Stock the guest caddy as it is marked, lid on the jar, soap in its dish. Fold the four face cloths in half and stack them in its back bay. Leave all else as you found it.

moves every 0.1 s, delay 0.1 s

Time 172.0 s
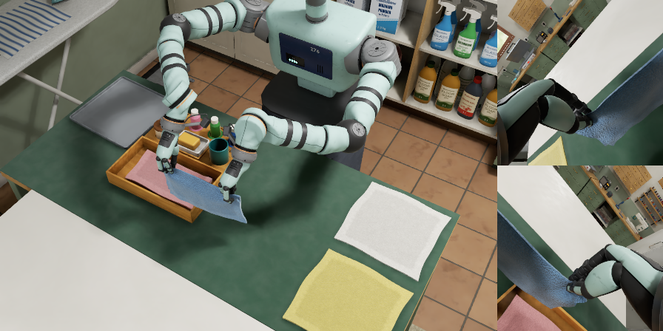C548 R432788504500600500450500413000t513529605i518541605m505541604e430740601 L473788480500600500550501586001t512470605i519458606m504456606e550770520

B499440500
B499445500
B500452500
B500460500
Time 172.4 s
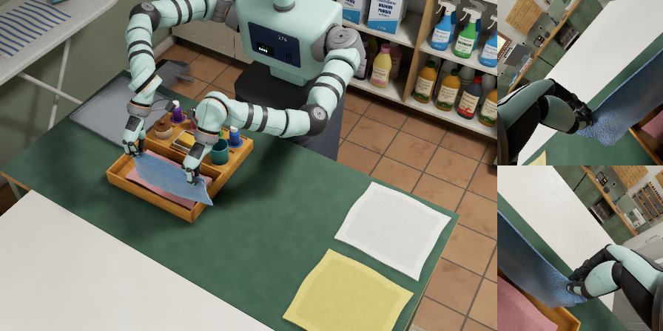C548 R409788519501600500450500413000t513529605i518541605m505541604e409740614 L451788495500600499550501586001t512470605i519458606m504456606e529770533

B500469500
B500479501
B500490500
hold
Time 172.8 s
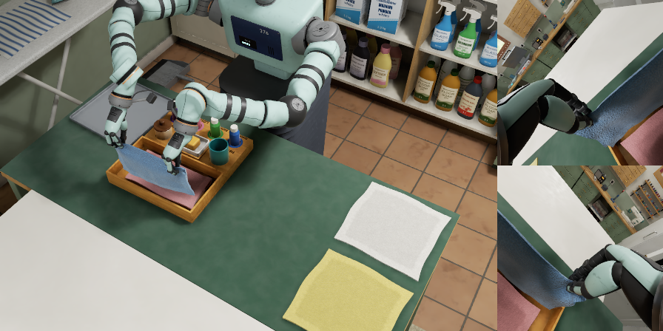C548 R399788525501600500450500413000t513529605i518541605m505541604e401740619 L440788501500600499550501586001t512470605i519458606m504456606e521770539

hold
hold
hold
hold
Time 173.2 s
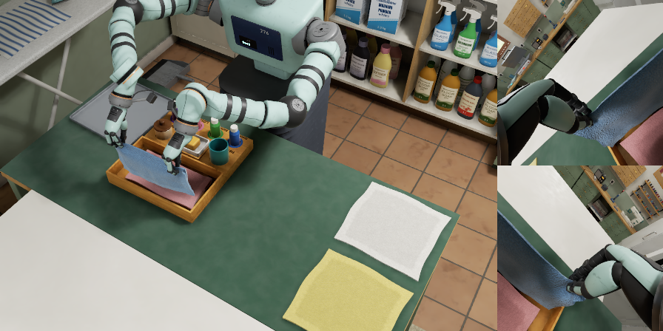C548 R400788524500600500450500413000t513529605i518541605m505541604e401740620 L441788501500600500550500586001t512470605i519458606m504456606e521770539

hold
hold
hold
hold
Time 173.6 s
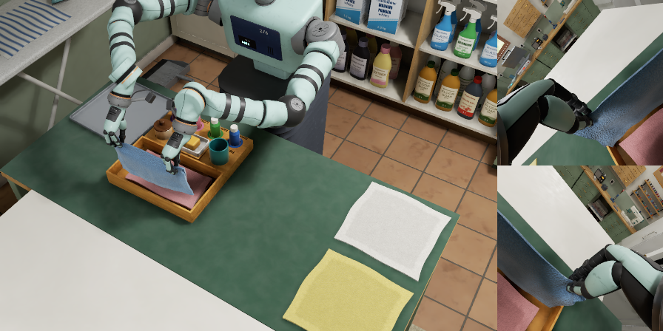C548 R400788525500600500450500413000t513529605i518541605m505541604e401740620 L441788501500600500551501586001t512470605i519458606m504456606e521770539

hold
hold
hold
R501499502 L501499502
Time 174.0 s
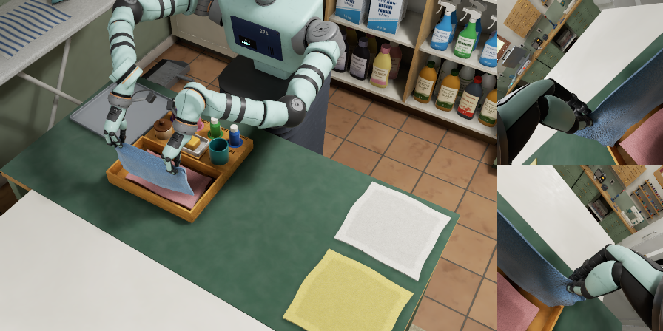C548 R400788525500600500450500413000t513529605i518541605m505541604e401740620 L441788501500600500550501586001t512470605i519458606m504456606e521770539

R500504502 L501504502
R500510503 L500510503
R500515504 L499515503
R499517504 L499517504
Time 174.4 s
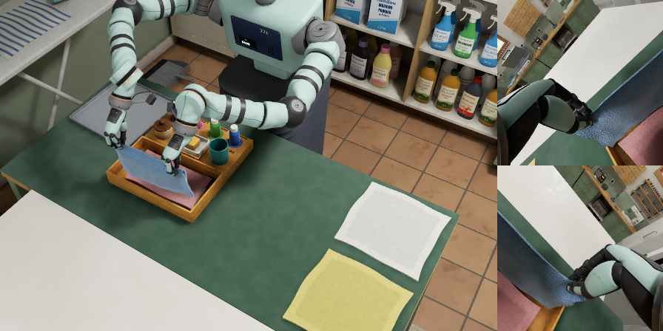C548 R400791525500600500450500413000t513529605i518541605m505541604e400742620 L440791501500600500550501586001t512470605i519458606m504456606e521773539

R499518504 L500517504
R499517504 L500518504
R500515506500500501500 L501515506
R503512509499500501500 L503513508
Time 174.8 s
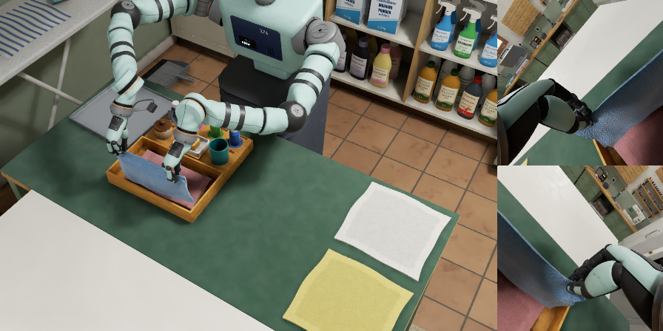C548 R399800526500600500450500413000t513529605i518541605m505541604e398745621 L440800503500600500550501586001t512470605i519458606m504456606e522778540

R505508510498500501500 L506508510499500501500
R507505511498501501500 L508504511498500501500
R508504512 L508504511498500501500
R507504512499500501500 L508505511499500501500
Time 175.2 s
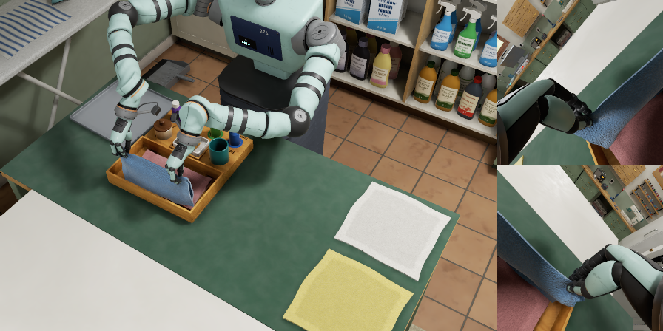C548 R401804531499600497450497414000t513529605i518541605m505541604e395745624 L442804507499600497550503586001t512470605i519458606m504456606e526782539

R507506511498500501500 L507505511499500501500
R506506510498500501500 L507506510498500501500
R506506510499499501500 L507506510498500501500
R507506510499500501500 L507506510499500501500
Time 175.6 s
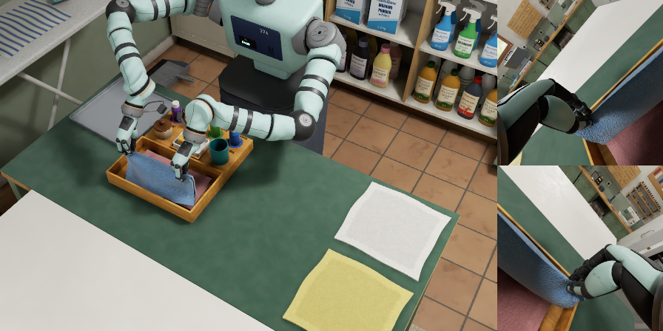C548 R403807535497600495450494414000t513529605i518541605m505541604e393746627 L444807511497600495550506586001t512470605i519458606m504456606e530786539

R507506510498500501500 L506506510499500501500
R506507510498500501500 L506507510499500501500
R506507510499500501500 L506507509499500501500
R506508509499500501500 L506508509498500501500
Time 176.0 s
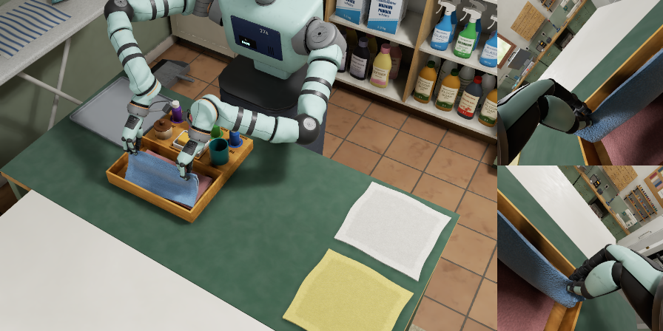C548 R406811539495600492450491414000t513529605i518541605m505541604e391747629 L447811515495600493550509586001t512470605i519458606m504456606e533790539

R505508509499500501500 L506508509
R505508509499500501500 L506508508499500500500
R506508508499500501500 L506508508499500501500
R506508508499500501500 L506508509499500501500
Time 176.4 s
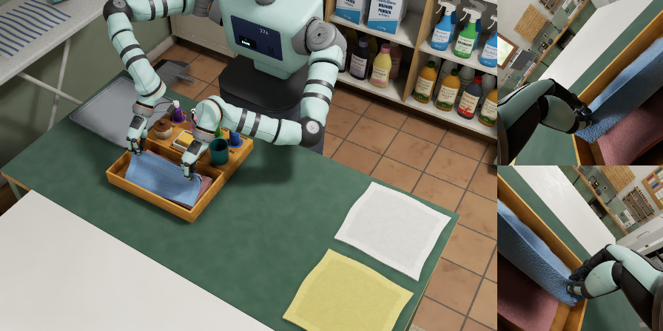C548 R408815543494599490450489414000t513529605i518541605m505541604e390749631 L449815519494599490550511586001t512470605i519458606m504456606e536793540

R506509509499500501500 L506508508498500501500
R505509509498500500500 L506509508
R505508508498500500500 L506508508499500500500
R505508508499500501500 L505508508499500501500e505504501
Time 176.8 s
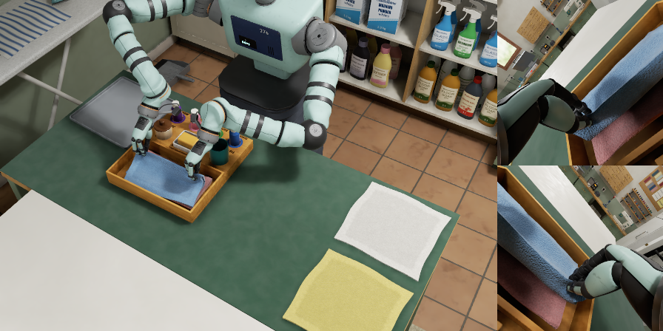C548 R410820546493599488450486414000t513529605i518542605m505541604e389751632 L451820522493599488550514586001t512470605i519458606m504456606e539797541

R505508509499500501500 L505508509499500501500
R506508509499500501500 L506508509499500501500
R506507509499500501500 L506507509498500501500
R505505508499500501500 L506505508
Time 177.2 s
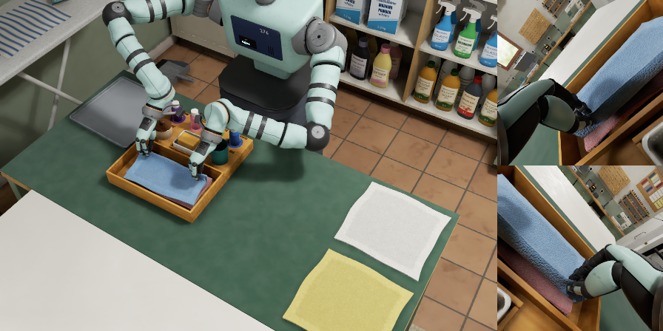C548 R412824550492599486451484415000t513529605i518542605m505541604e388753632 L453824526492599486549516585001t512470605i519458606m503456606e541800542

R503502505
hold
hold
hold
